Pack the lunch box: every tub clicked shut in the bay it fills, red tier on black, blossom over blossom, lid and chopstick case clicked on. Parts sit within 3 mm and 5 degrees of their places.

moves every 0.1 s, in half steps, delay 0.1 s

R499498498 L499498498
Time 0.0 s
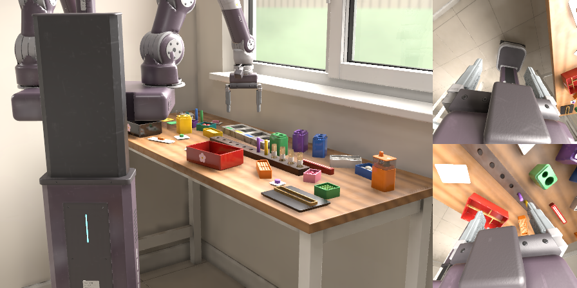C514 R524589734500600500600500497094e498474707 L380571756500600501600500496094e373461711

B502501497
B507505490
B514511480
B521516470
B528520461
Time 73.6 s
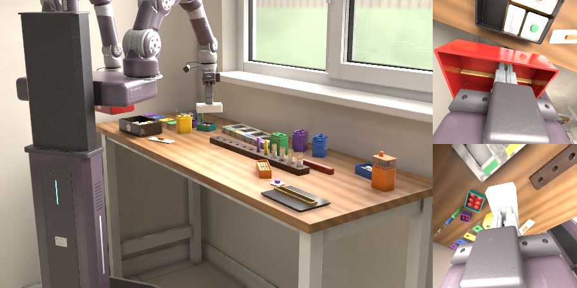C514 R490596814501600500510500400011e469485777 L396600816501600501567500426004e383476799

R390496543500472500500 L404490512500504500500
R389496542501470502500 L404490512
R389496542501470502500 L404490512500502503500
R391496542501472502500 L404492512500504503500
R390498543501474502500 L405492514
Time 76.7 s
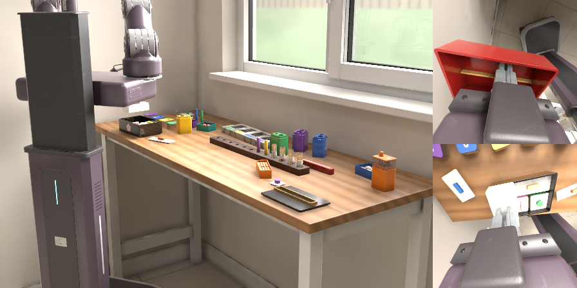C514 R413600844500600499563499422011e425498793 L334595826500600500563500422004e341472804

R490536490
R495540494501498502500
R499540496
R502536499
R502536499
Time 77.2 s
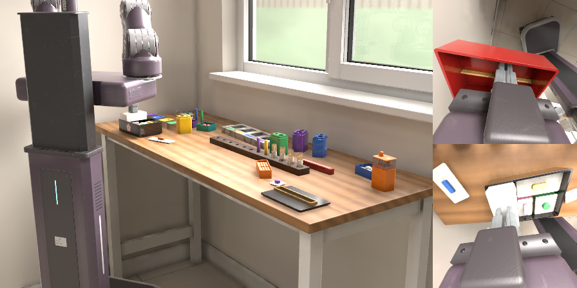C514 R411611842500600499564500423011e423504795 L334595826500600500563500422004e341472804

R502534496
R500528497
R500524497
R500520497
R502512496
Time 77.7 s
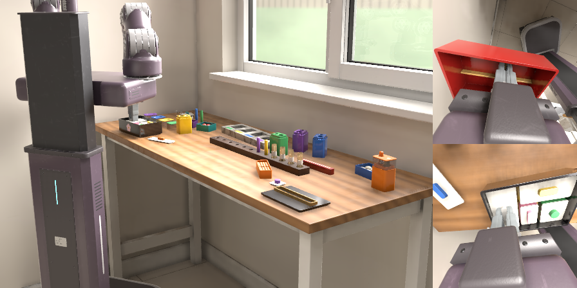C514 R411619843500600500563500423011e423511797 L334595826500600500563500422004e341472804

hold
hold
R502498499500500500500
hold
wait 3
R500498497500500500510
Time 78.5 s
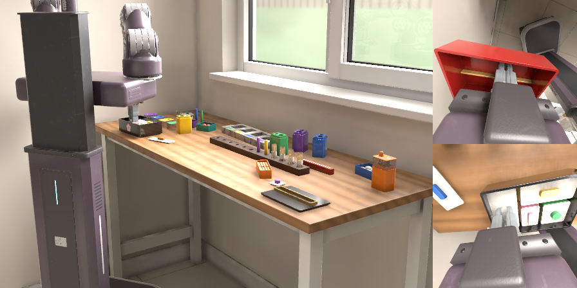C514 R411620843500600500563500423011e423512797 L334595826500600500563500422004e341472804

R500498497500500500509
hold
hold
R502494496
R502482496
R502466496
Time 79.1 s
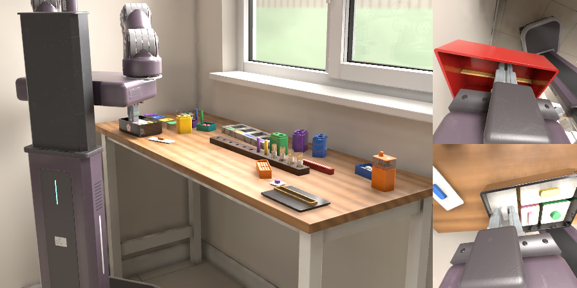C514 R411620843500600500564500423020e423512797 L334595826500600500563500422004e341472804

R504448495
R508440487500494500500
R516444475500482500500
R527456462499472498500
R535470451499460498500
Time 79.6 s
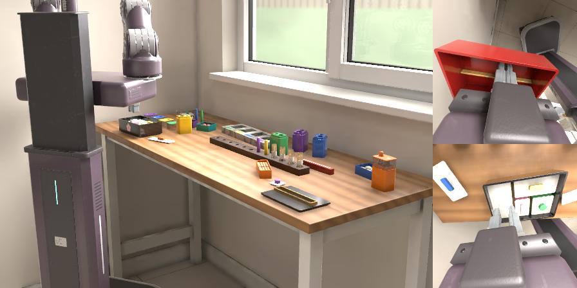C514 R413607840500600501568501427020e424500793 L334595826500600500563500422004e341472804

R539480443500452500503
R540490440500448500500
R541494441499446498500
R539496445497444500500
R537498447497444500500
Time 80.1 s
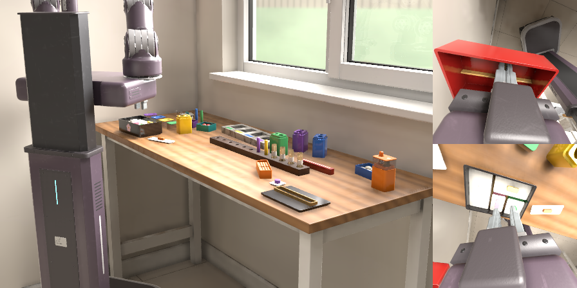C514 R423603826500600501592500462023e430490786 L334595826500600500563500422004e341472804

R536500448500444500500
R536500448500444500500
R536498448499444498500
R536498448499444498500
R536500448500444500500
